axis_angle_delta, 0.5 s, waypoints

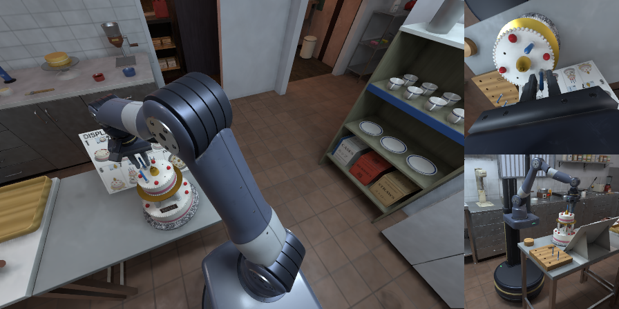R 488 275 278, 0 0 -100, 0 100 0, 22. Base. Camera 13 126 779, 60 -24 -76, -37 -93 0

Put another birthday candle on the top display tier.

position: 0.2 -0.3 5.6; rotation: 0.96 0.28 0.02 0.1
base: 0.0 0.0 0.0
